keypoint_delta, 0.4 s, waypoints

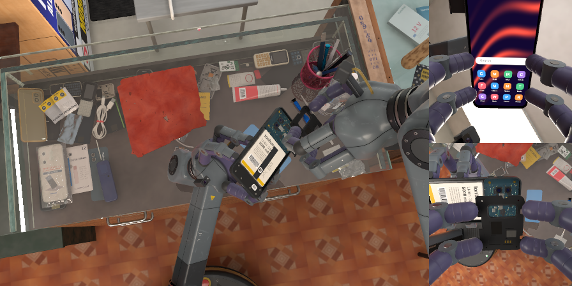R 162 633 152, -46 89 9, 60 23 77, 43, tips 22 -31 156, 22 31 156, -22 31 156, -22 -30 156. L 76 680 99, 50 -86 -9, -63 -44 64, 55, tips 22 36 170, 22 -38 171, -22 -38 171, -22 40 171. Camera 1952, 1 98 20, 100 -1 0

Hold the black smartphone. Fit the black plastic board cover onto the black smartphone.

R483528504509503512491497488t500503499i500495498m500494498r500505498 L509499495498502492481484510t500474490i500541483m500541484r500458483
